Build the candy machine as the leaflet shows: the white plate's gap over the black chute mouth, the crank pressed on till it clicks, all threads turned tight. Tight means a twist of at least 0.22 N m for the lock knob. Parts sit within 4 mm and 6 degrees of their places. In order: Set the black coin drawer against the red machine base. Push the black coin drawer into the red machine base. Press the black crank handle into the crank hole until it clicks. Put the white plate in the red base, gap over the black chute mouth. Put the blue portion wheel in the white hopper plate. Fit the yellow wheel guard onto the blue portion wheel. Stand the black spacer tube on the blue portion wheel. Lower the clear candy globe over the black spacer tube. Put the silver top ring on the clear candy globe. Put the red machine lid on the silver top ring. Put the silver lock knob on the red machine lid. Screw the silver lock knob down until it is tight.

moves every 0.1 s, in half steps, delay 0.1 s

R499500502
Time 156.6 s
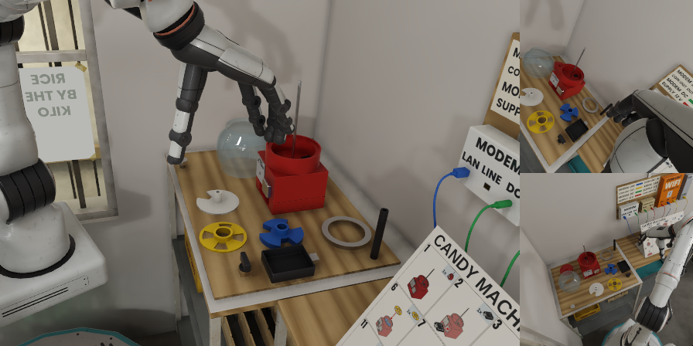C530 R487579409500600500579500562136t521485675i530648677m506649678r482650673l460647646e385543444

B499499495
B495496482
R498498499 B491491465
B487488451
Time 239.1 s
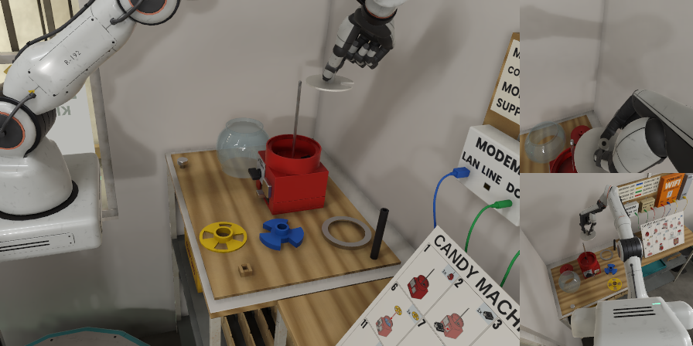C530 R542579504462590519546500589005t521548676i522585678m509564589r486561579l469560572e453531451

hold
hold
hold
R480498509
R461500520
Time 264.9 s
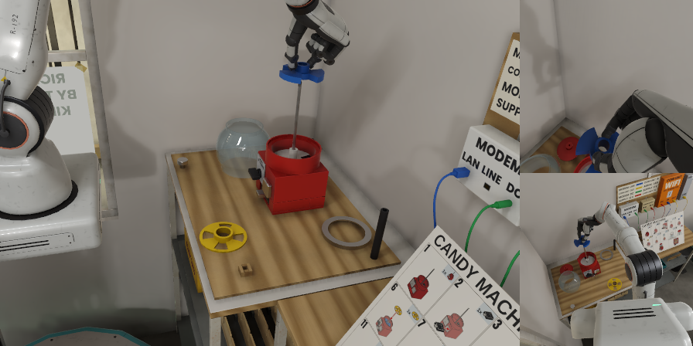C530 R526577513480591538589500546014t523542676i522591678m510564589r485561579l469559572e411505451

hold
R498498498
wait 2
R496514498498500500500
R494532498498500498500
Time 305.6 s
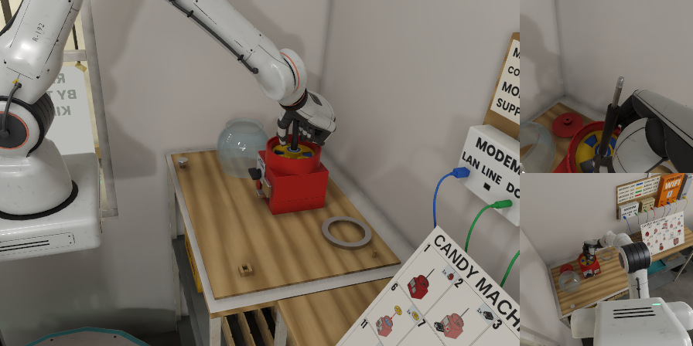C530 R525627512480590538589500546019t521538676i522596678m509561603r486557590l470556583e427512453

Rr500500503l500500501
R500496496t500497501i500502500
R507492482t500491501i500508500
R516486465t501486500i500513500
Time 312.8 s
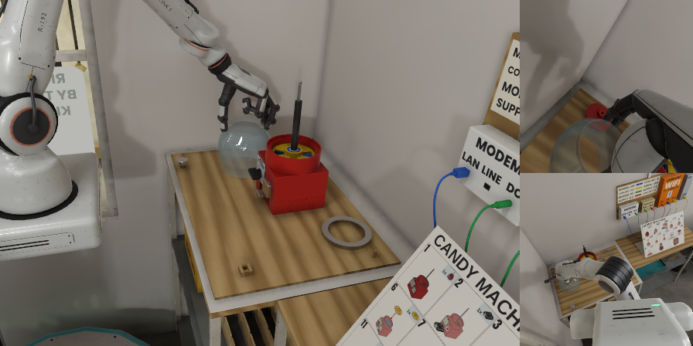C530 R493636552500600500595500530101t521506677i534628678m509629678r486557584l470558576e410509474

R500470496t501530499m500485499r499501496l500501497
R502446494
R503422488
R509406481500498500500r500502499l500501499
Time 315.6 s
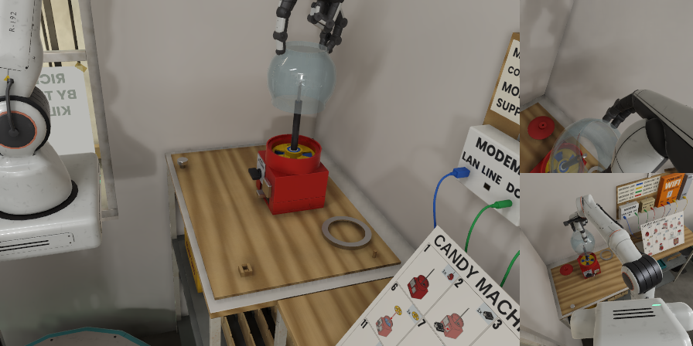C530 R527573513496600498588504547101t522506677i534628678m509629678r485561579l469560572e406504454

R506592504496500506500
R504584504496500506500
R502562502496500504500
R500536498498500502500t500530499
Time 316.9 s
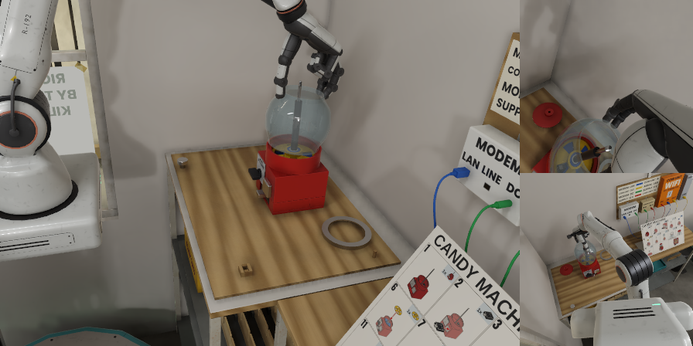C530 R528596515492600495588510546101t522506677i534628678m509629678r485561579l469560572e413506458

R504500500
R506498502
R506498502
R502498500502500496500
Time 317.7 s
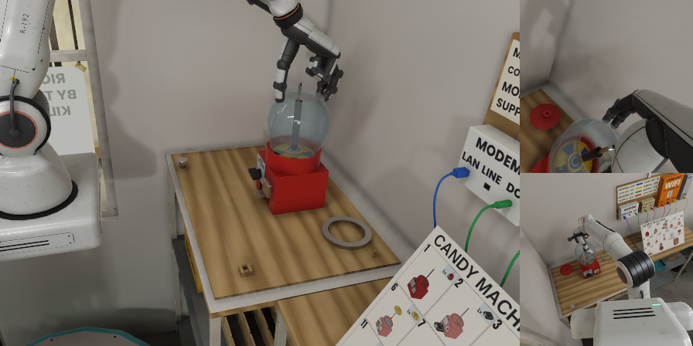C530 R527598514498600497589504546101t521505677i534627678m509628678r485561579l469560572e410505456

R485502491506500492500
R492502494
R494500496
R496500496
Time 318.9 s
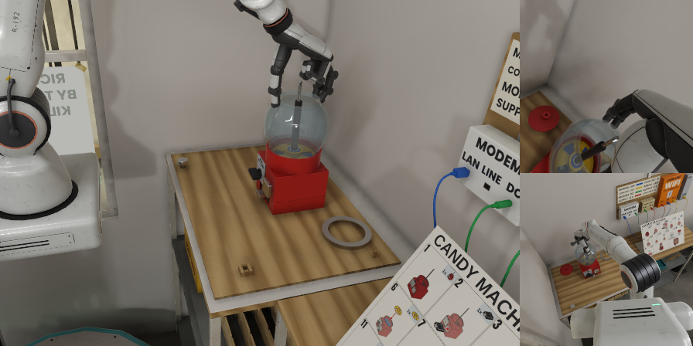C530 R525599513501600499589499546101t521505677i534627678m508628678r485561579l469560572e406504455

hold
Rt500515500i499493500m501493499
Rt499500500i500499500m500499500
Rt500499500i500501500m500501500
Rt500499500i500501500m500501500
Rt500499500i500502500m500502500
Rt500498500i500503500m500503500
Rt500491500i500509500m500509500r500498505l501497503
Rt500490500i500510500m500510500l500498504
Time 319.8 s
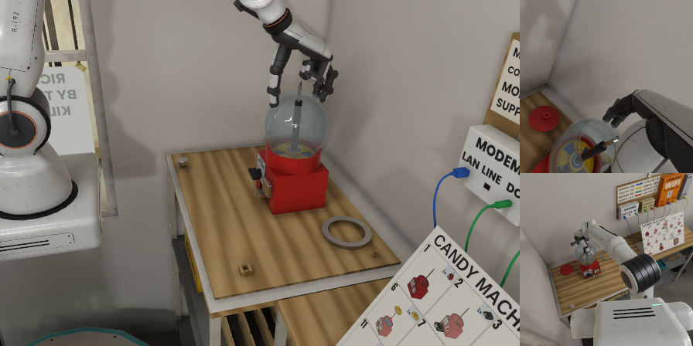C530 R525599513501600499589499546109t521501677i534631678m509632678r485561580l469559572e406504455

Ri500508500r500498510l501497508
Rr500498507l500500505
Rr500500505l501499503
Rr500500503l501500502
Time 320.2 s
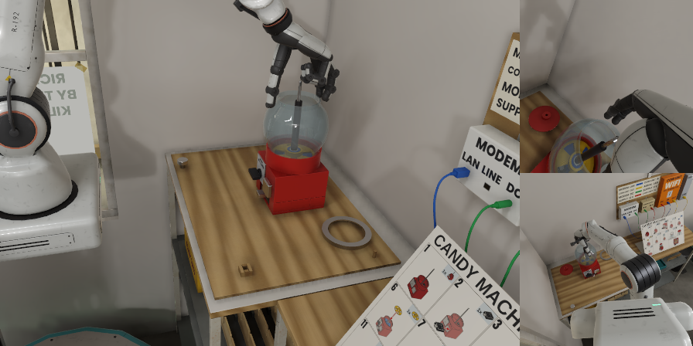C530 R525599513501600500589499546128t521492677i534641678m509641678r486558590l469557580e406504455

Rr500500503l501500502
Rl501500502
Rr500499502l500500502
R500490496t500494499i499502500m500506500l500500502
R500474494m500507500l500499502
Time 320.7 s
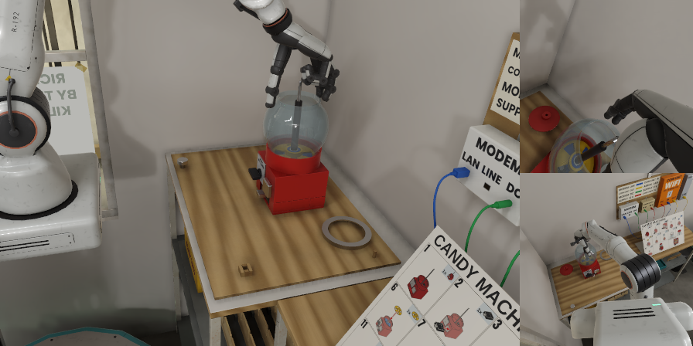C530 R525599513501600499589499546128t521491677i534641678m509641678r486557593l469556583e406504454

R509472483500498500500i500503500
R520492469502496502500i500504499
R537516452504494502500l501500500
R549534435506494504500
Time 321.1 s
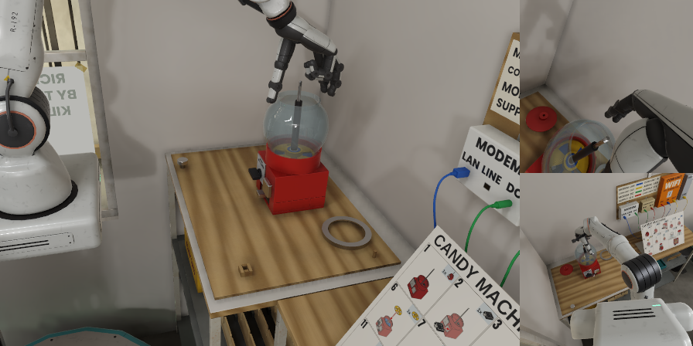C530 R529596509500600500588499548136t521486676i533646678m509648678r486557594l469555585e409505454

R554544429506492504500i500501500
R554552429506492502500
R552562433506494502500
R547570439506494502500
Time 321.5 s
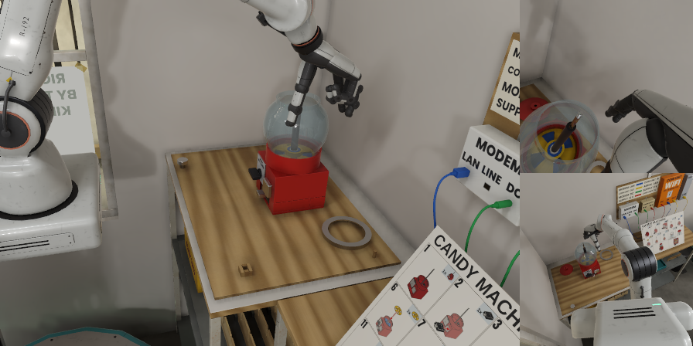C530 R540606495498600505585500553136t521486676i533648677m509648678r486557594l470555584e422509452

R543578446504496500500
R539582452504496500500
R538586456504496500500
R538586458504496500500
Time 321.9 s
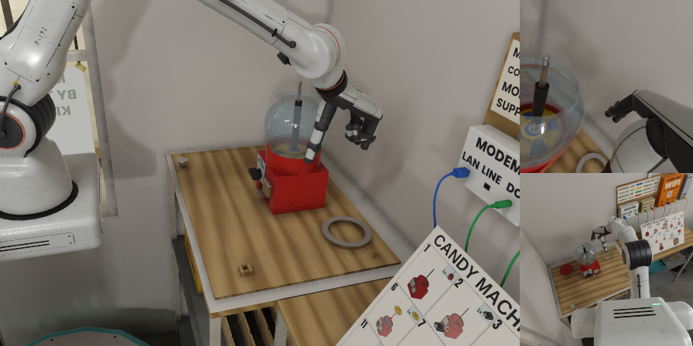C530 R550624484495600508582499557136t521486676i533647677m509648678r486557594l470555584e437517449

R536588458502496500500
R536588458502496500500
R536584460504496500500
R534580460
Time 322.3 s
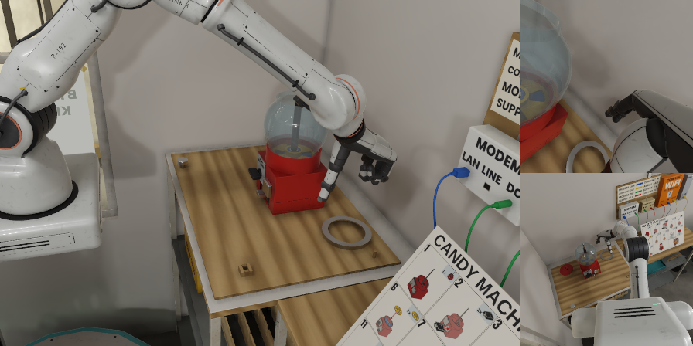C530 R558643474493599511580499560136t521486676i533647677m509648678r486557594l470555584e451530444

R526566469502498500500
R519548479
R511526487
R502508494500500498500
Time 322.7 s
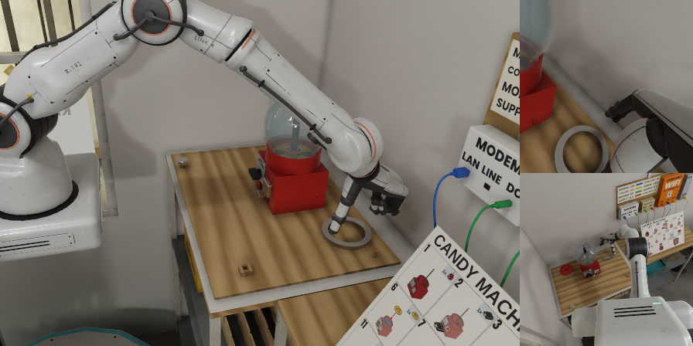C530 R564657468492599512579499561136t521486676i533647677m509648678r486557594l470555584e459539441

hold
R498496502500500498500
hold
hold
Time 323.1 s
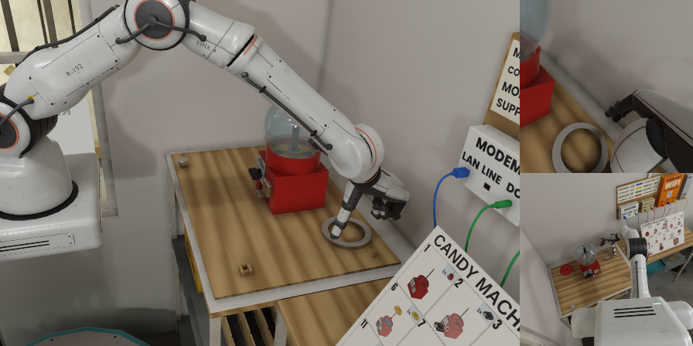C530 R564657468493599512579498561136t521486676i533647677m509648678r486557594l470555584e459538441

hold
hold
hold
R498498502
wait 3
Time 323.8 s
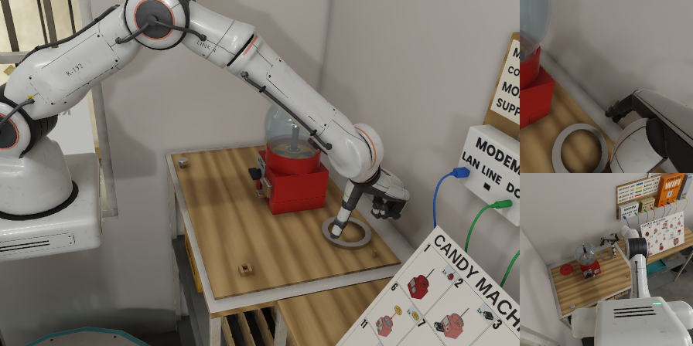C530 R565657468493599512579498561136t521486676i533647677m509648678r486557594l470555584e458538441

Rm500499500
Rt501499500i497501500m499479499
Ri492501499m498443481
Ri490501499m499423449
Ri492502499m501441434
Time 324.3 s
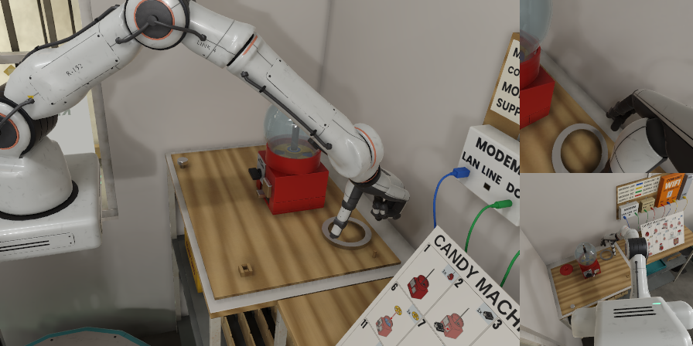C530 R565657468493599512579498561111t522485675i526646678m507588657r486557594l470555584e458538441

Rm502473450
hold
Rm500499493
Rt500499500
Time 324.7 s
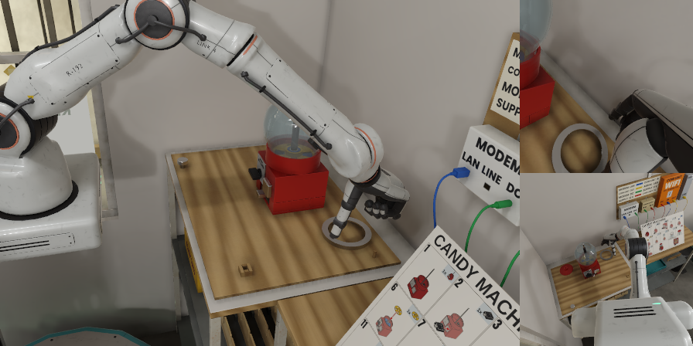C530 R565657468493599512579498561098t522485675i522646677m509562606r486557594l470555584e458538441

hold
Rt500501501i500501500
R490506507
R483516515
R477524521
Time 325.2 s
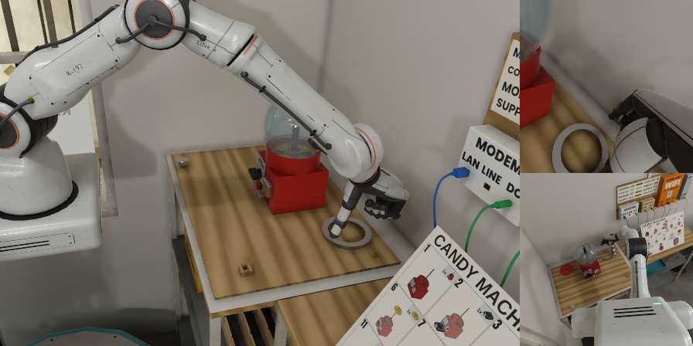C530 R563658469493599512579498561098t522485675i522647677m508562606r486557594l470555584e458538442

R477528521
R483528517
R489526511
R494524504
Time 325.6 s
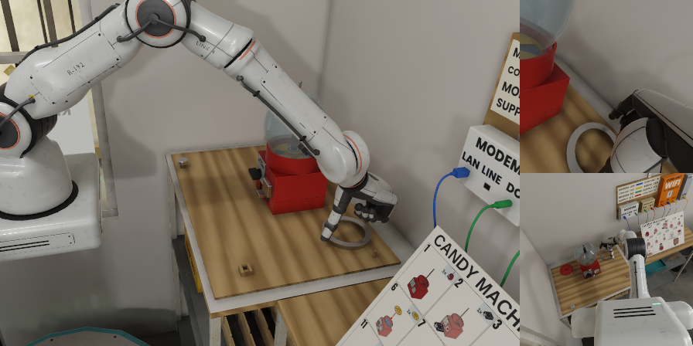C530 R560665473493599512579498561097t522486675i522647677m508562606r486557594l470555584e459539444

R496522500
R498514500
hold
Rt499500500
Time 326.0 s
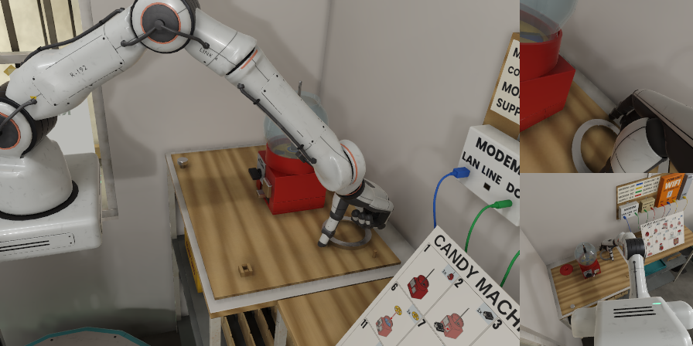C530 R559668474493599512579498561098t522485675i522647677m508562606r486557594l470555584e460541444

hold
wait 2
R498500498t499506501i499492501
Rt500512501i500486501
Rt500514501i500485501
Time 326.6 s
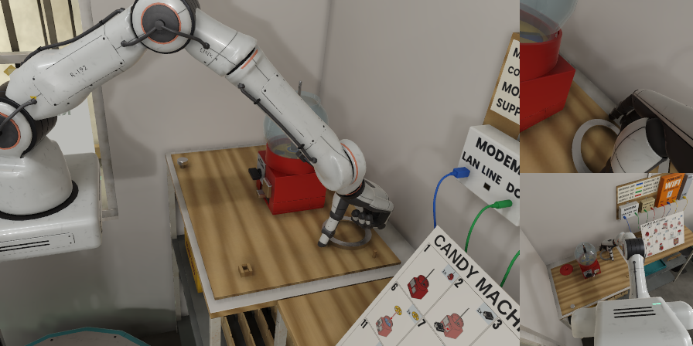C530 R559668474493599512579498561094t522486675i521642678m508562606r486557594l470555584e460541444

Ri500494500
Rt500502502
R498502500t500502501i500492501m500500498r500500499l500500499
Rt499509502i500487501m501499495r500500496l501500496
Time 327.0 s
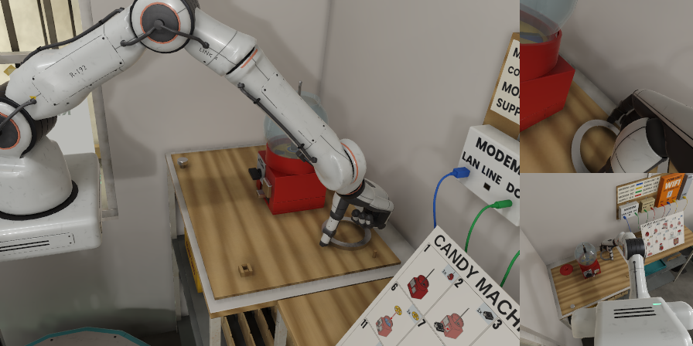C530 R559668473493599512579499561085t522491677i521633678m508562606r486557594l470555584e460540444

Rt500514503i501485501
Rt500515503m500500495r500500496l501501496
Rt500518503i500486501m500500495r500500496l501501496
Ri500486501r500501496
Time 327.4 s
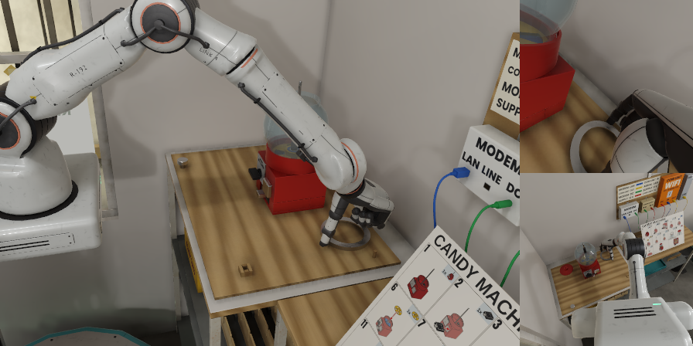C530 R559668474493599512579499561083t522491677i522629678m509561599r486557589l470556580e460540444

Rm500500496r500501496l500501497
Rt500517503m500500496r500501496l500501497
hold
Rm500501496r500501496l500501497
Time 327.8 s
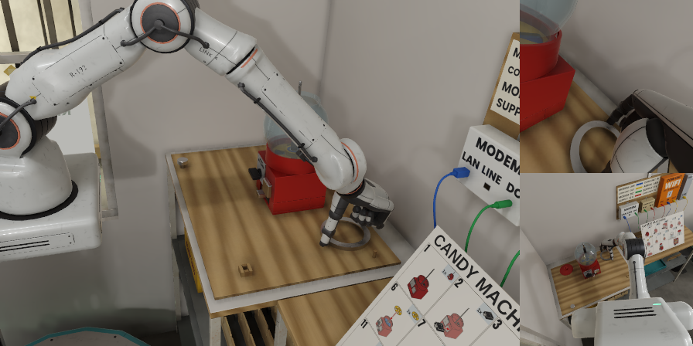C530 R559668474493599512579499561083t521491677i521629678m509561594r486557584l470557576e460540444

R498500500
R498482500
R498458500t500517503m500502498r499502498l500501499
R496428502
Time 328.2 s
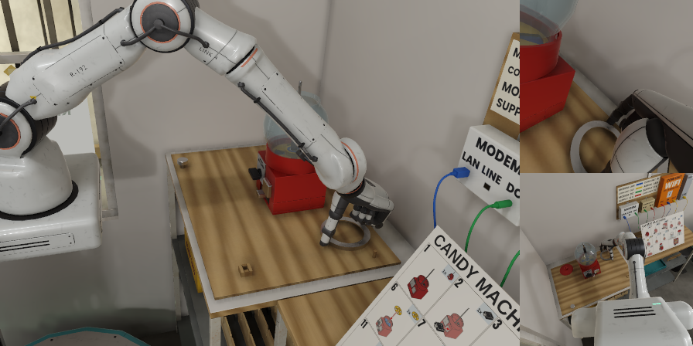C530 R559666474493599512579498561082t521492677i521629678m509562591r486558581l469558573e458538444

R494410508
R493398514500502500500r500502499
R491394519
R489388523500502502500
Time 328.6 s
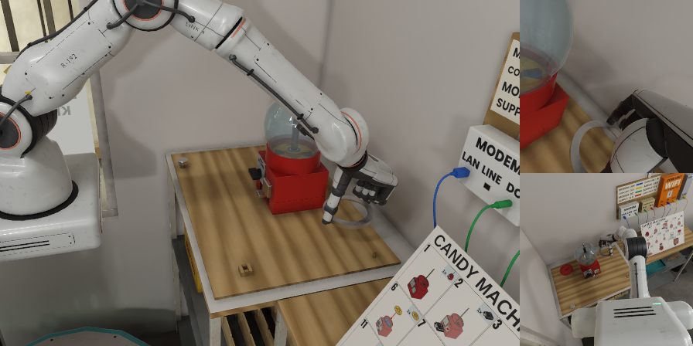C530 R559647476494599512580497560083t521492677i521629678m509564589r486560579l469559572e450528445

R489388523500502502500
R489390523
R489388521500502502500
R489388521
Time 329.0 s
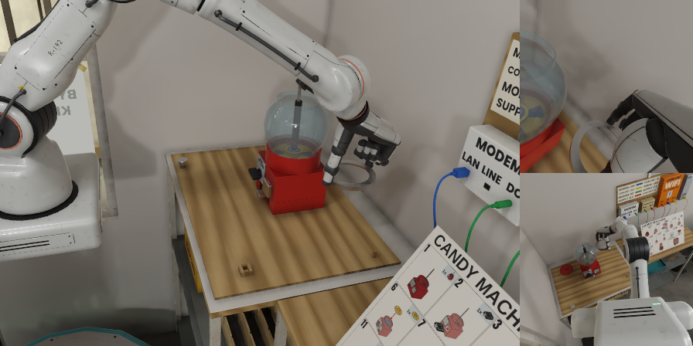C530 R557623481494599512581498559083t521492677i521629678m509564589r486561579l469559572e440519447

R489388523500502500500
R489388523500502500500
R485392525500502502500
R474400535500504502500
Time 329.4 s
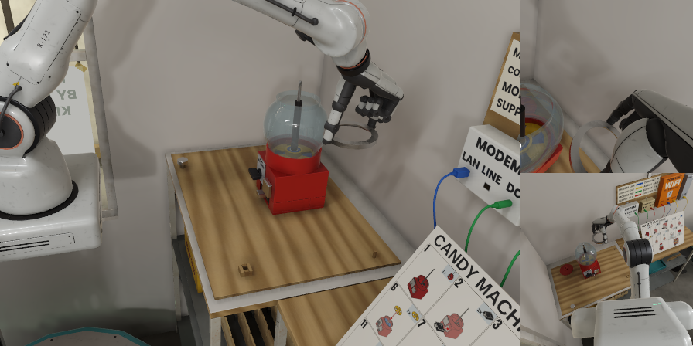C530 R555599485494599513582497557083t521492677i521629678m509564589r486561579l469559572e432514449

R460412546500506502500
R443430559500506500500
R432454568498508500500
R426474572498508502500
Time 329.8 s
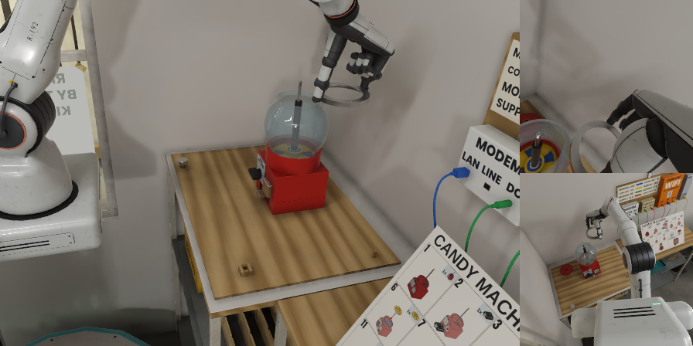C530 R545583497494599513585498553083t521492677i521629678m509564589r486561579l469559572e419508452

R426486570500508502500
R435496562500508502500
R449506549500506504500
R472528532496502508500
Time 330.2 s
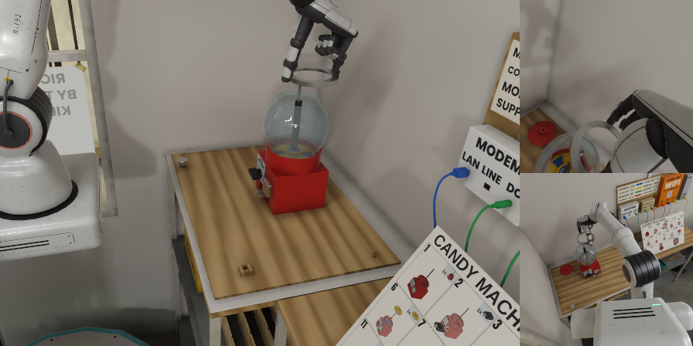C530 R530580511494599512588499547083t521492677i521629678m509564589r486561579l469559572e408504453

R491548517495500512500
R504552508495500512500
R506540504497500510500
R502520500
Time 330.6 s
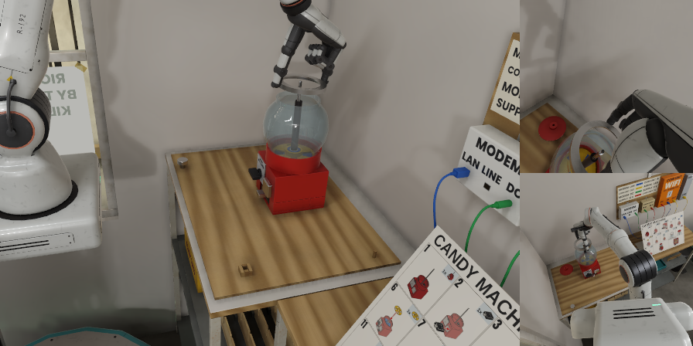C530 R528590515487599508588508546083t521492677i521629678m509564589r486561579l469559572e414506456

hold
hold
hold
hold
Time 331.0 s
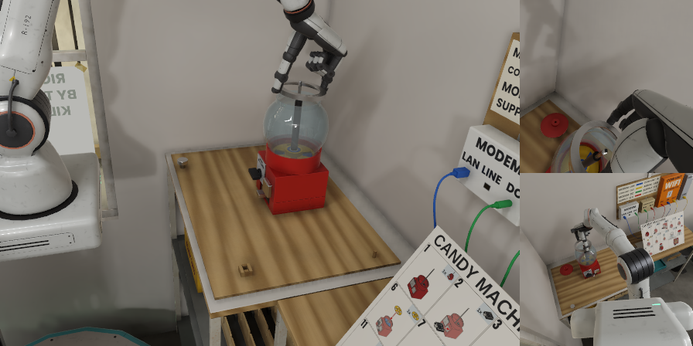C530 R529592515485599508588509546083t521492677i521629678m509564589r486561579l469559572e415507456

R498498498
R498498496
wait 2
R498498498
R496506498498500500500
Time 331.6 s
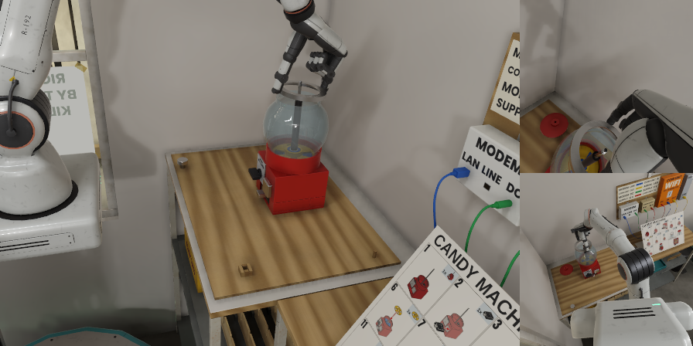C530 R529592515486599508588509546083t521492677i521629678m509564589r486561579l469559572e415507456

R494512496498500498500
R494512496
R494508496
R494504496
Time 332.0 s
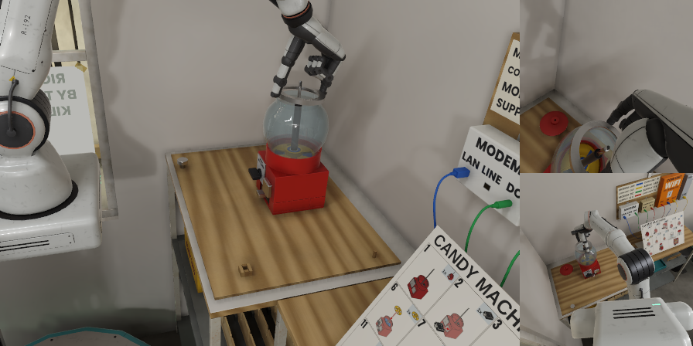C530 R528595515486599507588509546083t521492677i521629678m509564589r486561579l469559572e414506456

R490500495
R488498493
R490498493500500498500
R494500494504500494500
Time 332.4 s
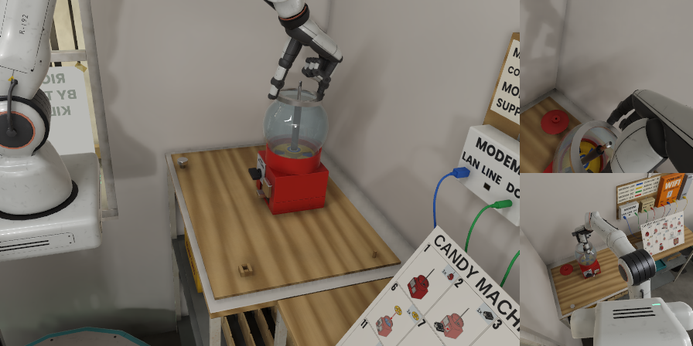C530 R526595514487599507588508546083t521493677i521630678m509564589r486561579l469559572e412506455

R494502496505500490500
R494504496505500490500
R496504498505500490500
R500506498
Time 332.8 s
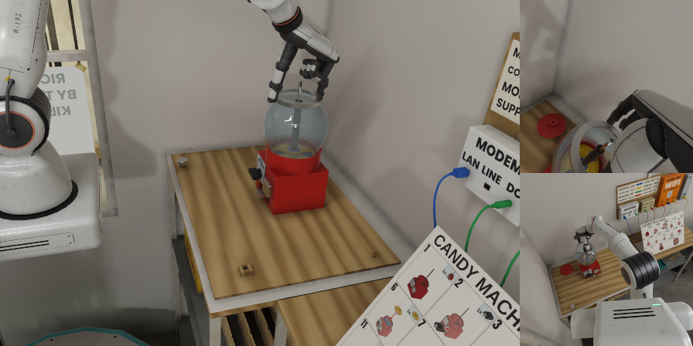C530 R526596514494599511589500546083t521493677i521630678m509564589r486561579l469559572e408504454

R504502498
R504502498
hold
hold
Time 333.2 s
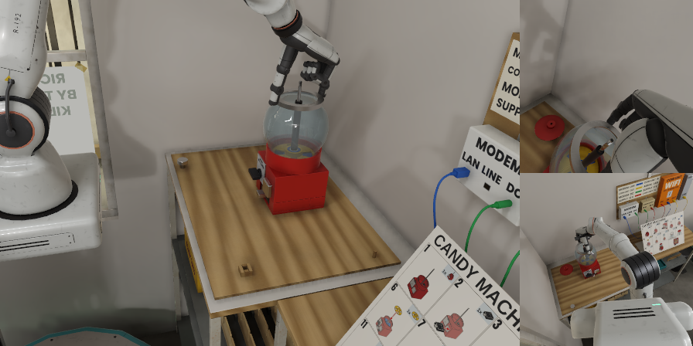C530 R527597514495599511589499546083t521492677i521630678m509564589r486561579l469559572e409505454

Rt501511502i501488501
R498500500t500504501i500496501
Rt500499500i500501500
Rt500499500i500501500
Rt500499500i500502500
Rt500499500i500502500
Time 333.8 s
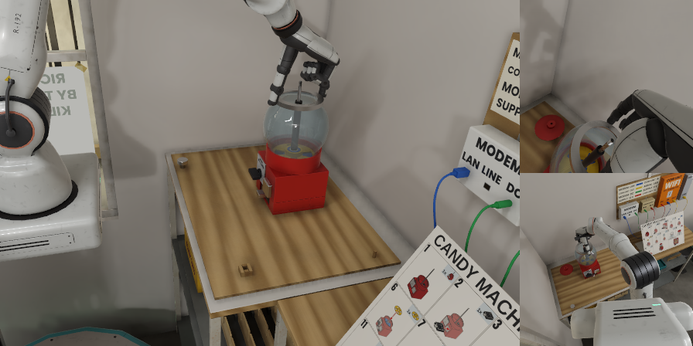C530 R527597514495599511589499546087t521490677i521632678m509564589r486561579l469559572e409505454

Rt500496499i500507500m500499502r500499502l500499502
Rt500496499i500510500m500499508l500500504
Rt500496499i500509499m500497511r500497508l500498504
Rt500499500m500498511r500498506l501497508
Rt500501500m500500508
